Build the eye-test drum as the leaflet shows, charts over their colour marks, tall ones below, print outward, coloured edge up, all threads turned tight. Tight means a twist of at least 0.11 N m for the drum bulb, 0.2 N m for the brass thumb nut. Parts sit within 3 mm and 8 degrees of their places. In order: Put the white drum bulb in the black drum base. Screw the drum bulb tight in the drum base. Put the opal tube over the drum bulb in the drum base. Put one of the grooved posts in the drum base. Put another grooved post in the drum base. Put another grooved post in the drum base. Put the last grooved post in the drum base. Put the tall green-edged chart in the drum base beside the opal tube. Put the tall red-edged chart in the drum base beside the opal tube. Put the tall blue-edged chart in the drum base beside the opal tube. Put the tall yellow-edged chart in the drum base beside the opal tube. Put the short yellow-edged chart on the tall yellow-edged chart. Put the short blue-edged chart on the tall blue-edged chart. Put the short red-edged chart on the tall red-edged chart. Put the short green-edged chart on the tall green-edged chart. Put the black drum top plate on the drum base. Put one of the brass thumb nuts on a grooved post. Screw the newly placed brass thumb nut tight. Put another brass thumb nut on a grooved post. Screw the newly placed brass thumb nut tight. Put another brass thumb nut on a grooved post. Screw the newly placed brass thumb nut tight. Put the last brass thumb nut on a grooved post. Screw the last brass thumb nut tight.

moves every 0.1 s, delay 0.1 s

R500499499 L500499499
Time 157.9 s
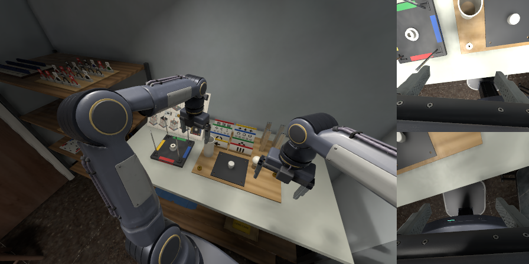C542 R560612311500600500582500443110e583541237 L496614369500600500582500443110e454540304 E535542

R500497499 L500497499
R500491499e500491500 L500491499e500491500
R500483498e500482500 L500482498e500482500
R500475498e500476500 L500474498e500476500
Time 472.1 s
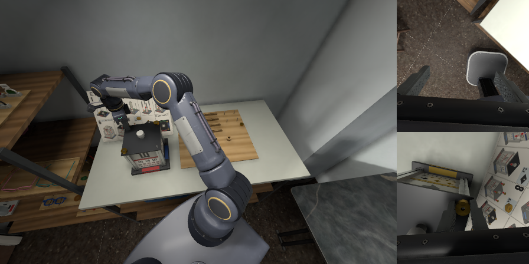C553 R413643368500600500463500593023e482565336 L363610259500600500574500568110e417537204 E458552

R503499500500563500500
R503499500500563500500
R503499500500562500500e493498493
R503499499500564500500
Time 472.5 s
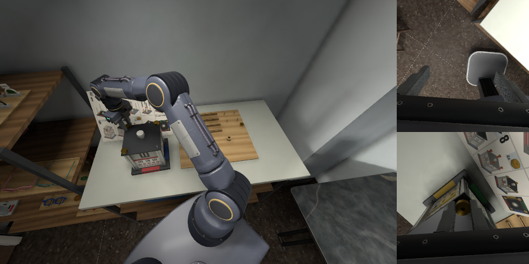C553 R413643368500600500547500588023e480562332 L363610259500600500574500568110e417537204 E458552

R503499499500563500500
R502499499500564500500
R502500499500563500500
R502499499499563500500
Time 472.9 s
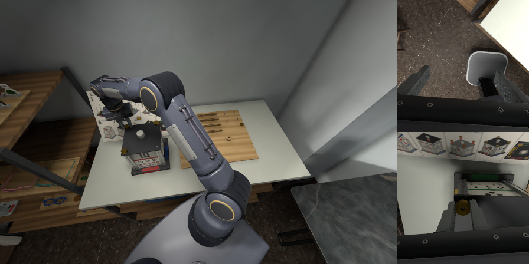C553 R413643368500600501598500520023e477561328 L363611259500600500574500568110e417537204 E458552

R502499499499560500500
R502499499500550500500
R502499499500533500512
R502499499500505500500
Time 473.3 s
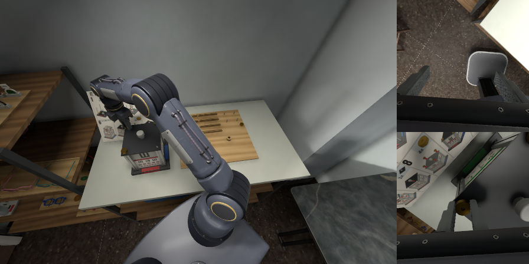C553 R413643368500600500582500442023e474561324 L363611259500600500574500568110e417537204 E458552

R502499499500479500500
R502499499500457500500
R502499500500444500500
R501500500500439500500
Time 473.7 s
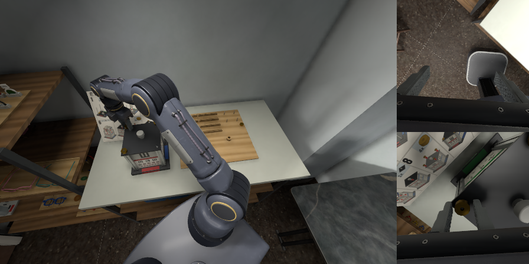C553 R413643368500600500591500460035e474560325 L363610259500600500574500568110e417537204 E458552

R501500500500439500500
R501499499500438500500
R501499499500438500500
R501499500500437500500
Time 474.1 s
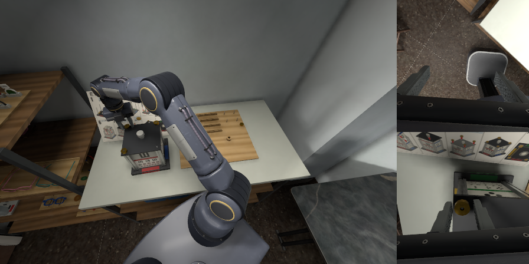C553 R413643368500600500590500543035e477561329 L363611259500600500574500568110e417537204 E458552

R501499500500438500500
R501499500500439500500
R502499499500439500500
R501500499500439500500
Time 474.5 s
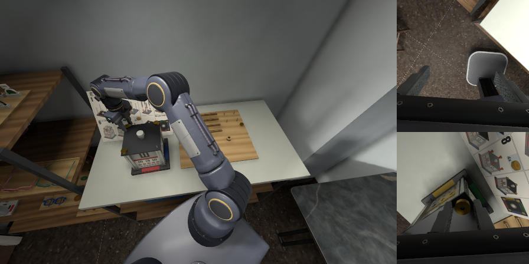C553 R413643368500600500523500597035e480563333 L363611259500600500574500568110e417537204 E458552

R501500500500438500500
R501500500500437500500
R501499500500437500500
R501499499500439500500
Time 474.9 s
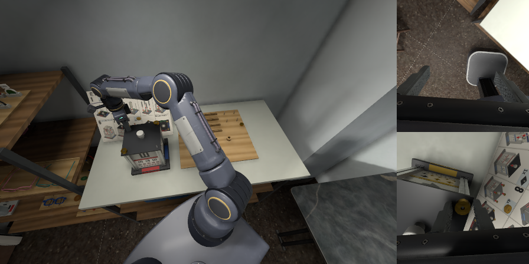C553 R413643368500600500440500580035e483565337 L363610259500600500574500568110e417537204 E458552

R501499499500438500500
R502500499500439500500
R501500499500437501500e506509511
R501499500500437501500
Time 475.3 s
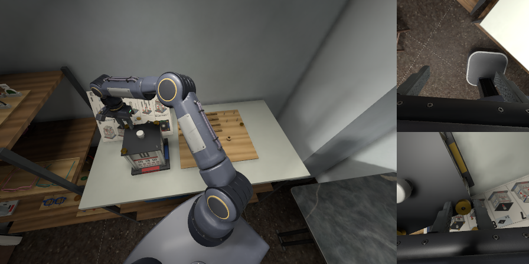C553 R413643368501600500400501506035e485568341 L363610259500600500574500568110e417537204 E458552

R501499500500440500479
R501499499501451500500
R501500499500466500500
R501499500500482500500
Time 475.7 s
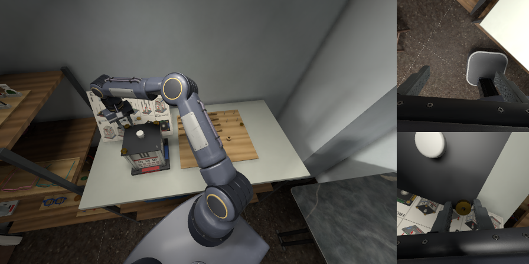C553 R413643368500600500427500432035e486571344 L363611259500600500574500568110e417537204 E458552

hold
R502499500
hold
R502499500500500500500
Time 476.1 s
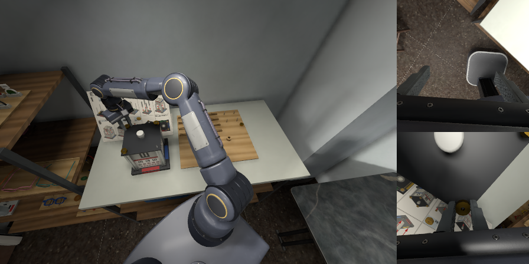C553 R413643368500600500439500421023e487572345 L363611259500600500574500568110e417537204 E458552

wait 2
R502499500500514500500
R502499500500530500500
R502499500500546500500
R502499500500557500500
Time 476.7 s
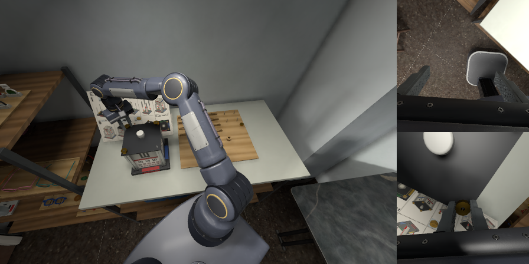C553 R413643368500600500425500434023e487571344 L363611259500600500574500568110e417537204 E458552

R502499500500562500500
R502499500500563500500
R502500500500563500500
R502500500500563500500e495496494
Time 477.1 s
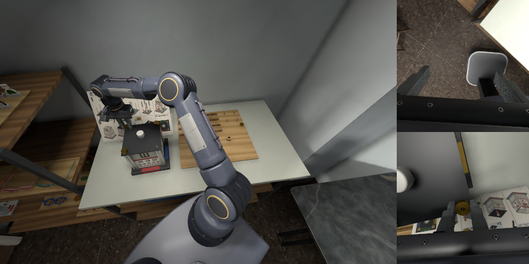C553 R413643368500600500400500510023e485568341 L363611259500600500574500568110e417537204 E458552

R502500500500563500500
R502499500500562500500
R503500500500562500500
R503500500500562500500
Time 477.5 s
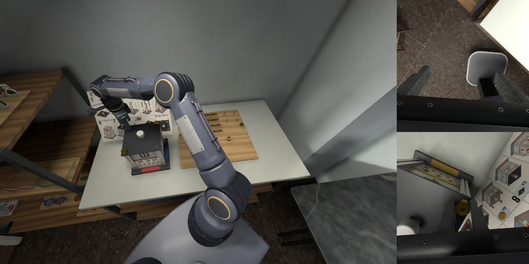C553 R413643368500600500444500583023e483566338 L363611259500600500574500568110e417537204 E458552

R503500500500564500500
R503500500500564500500
R503500500500563500500
R503500500500563500500
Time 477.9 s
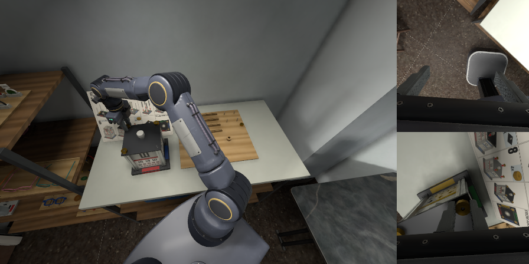C553 R413643368500600500528500596023e481563334 L363611259501600500574500568110e417537204 E458552

R503500499499563500500
R503500499499562500500
R503500499500562500500
R502500499500562500500
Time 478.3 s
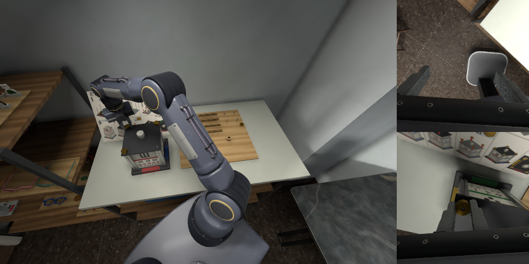C553 R413643368500600500592500540023e478561329 L363611259500600500574500568110e417537204 E458552

R502500499500561500500
R502500499500561500500
R502500499500549500500
R502500499500533500512
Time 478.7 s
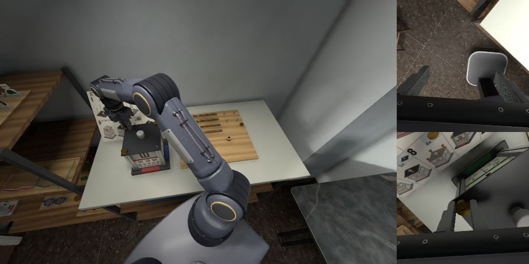C553 R413643368500600500590500456023e474561324 L363611259500600500574500568110e417537204 E458552

R502500499500504500500
R502500499500478500500
R502500499500456500500
R502500499500444500500
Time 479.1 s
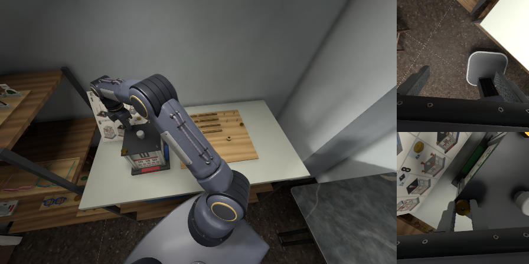C553 R413643368500600500583500444023e473561324 L363611259500600500574500568110e417537204 E458552

R501499500500439500500
R501499500500438500500
R501499500500439500500
R501499500500437500500
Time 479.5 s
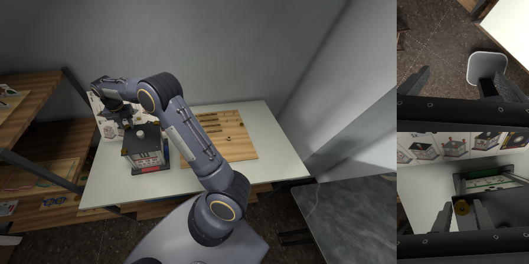C553 R413643368500600500597500522035e476561328 L363611259500600500574500568110e417537204 E458552

R501499500500438500500
R501499499500438500500
R502499499500439500500
R502499499500438500500e507508513
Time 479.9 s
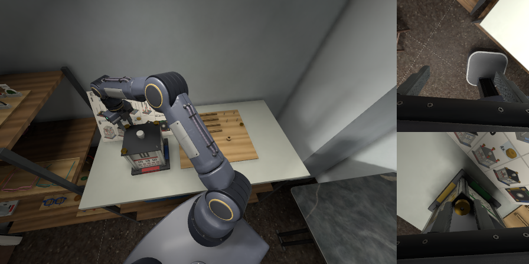C553 R413643368500600500544500590035e480563332 L363611259500600500574500568110e417537204 E458552

R501499500500438500500
R501500500500438500500
R501500499501438500500
R501499499501437500500
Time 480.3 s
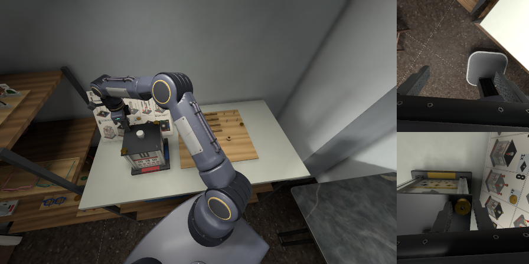C553 R413643368500600500460500592035e482565337 L363610259500600500574500568110e417537204 E458552

R501499500500438500500
R501500500500439500500
R501500499500439500500
R501499499500438500500
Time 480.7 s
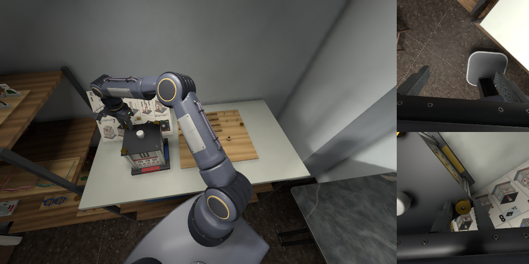C553 R413643368500600500404500527035e485568340 L363610259500600500574500568110e417537204 E458552

R501499500500439500500
R501499500500440500479
R501499499500452500500
R501499499500465500500
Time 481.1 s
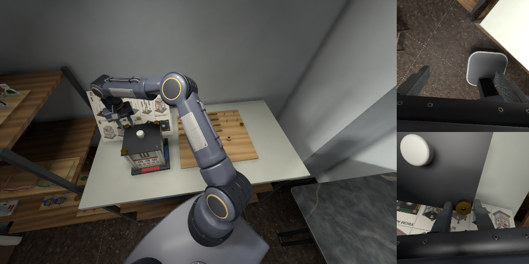C553 R413643368500600500417500445035e486570343 L363610259500600500574500568110e417537204 E458552

R502500500500482500500
hold
R502500500
hold
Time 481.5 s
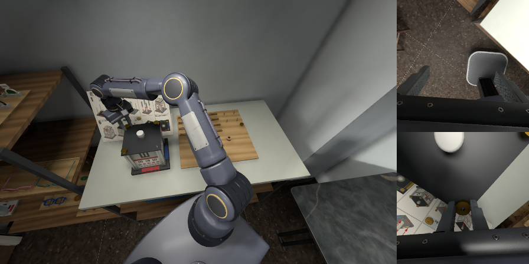C553 R413643368500600500439500421024e487571345 L363610259500600500574500568110e417537204 E458552

hold
hold
R502500500500514500500
R502500500500530500500
R502500500500546500500
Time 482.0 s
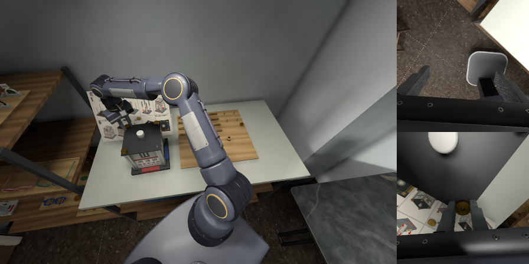C553 R413643368500600500430500429023e487571344 L363610259500600500574500568110e417537204 E458552

R502500500500556500500e497496495
R502500500500561500500
R502500500500562500500
R502500500500562500500
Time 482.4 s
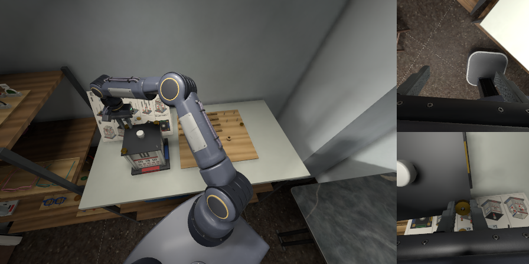C553 R413643368500600500400500499023e485569342 L363610259500600500574500568110e417537204 E458552

R502500500500562500500
R502500500500562500500
R502500500500562500500
R503500500500563500500
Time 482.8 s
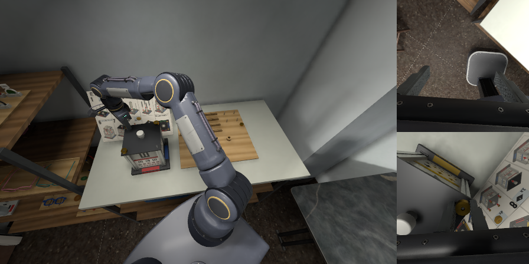C553 R413643368500600500435500576023e483566338 L363611259500600500574500568110e417537204 E458552

R503500500500563500500
R503500500500563500500
R503500500500562500500
R503500500500564500500
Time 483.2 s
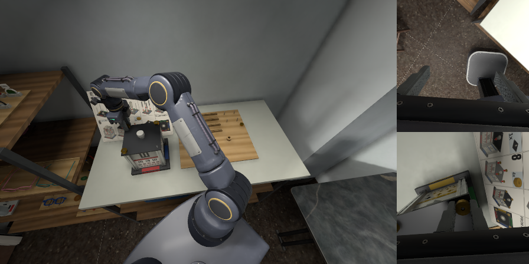C553 R413643368500600500516500599023e481564334 L363611259500600500574500568110e417537204 E458552

R503500500500564500500
R503500499500562500500e493499493
R503500499500563500500
R503500499499564500500
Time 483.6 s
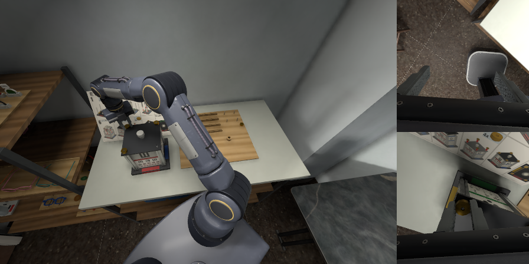C553 R413643368500600501586500550023e478562330 L363610259501600500574500568110e417536204 E458552

R502500499499563500500
R502500499500563500500
R502500499500560500500
R502500499500550500500
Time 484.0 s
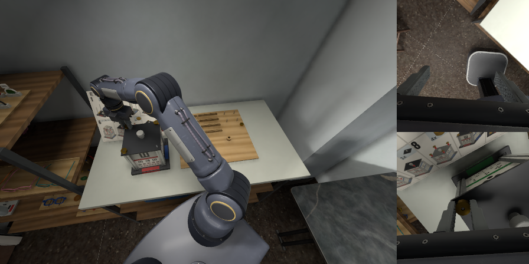C553 R413643368500600500594500465023e475561326 L363610259500600500574500568110e417537204 E458552

R502500499500533500512
R502500499500505500500
R502500499500478500500
R502500500500457500500
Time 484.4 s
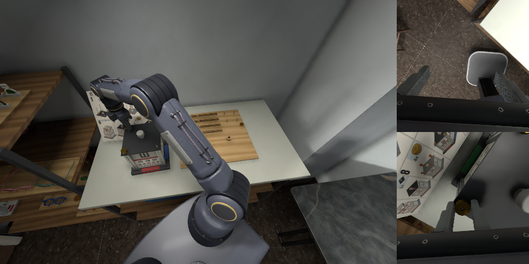C553 R413643368500600500579500439034e473560324 L363610259500600500574500568110e417537204 E458552

R501499500500444500500
R501499500500439500500
R501499500500438500500
R501499500500438500500
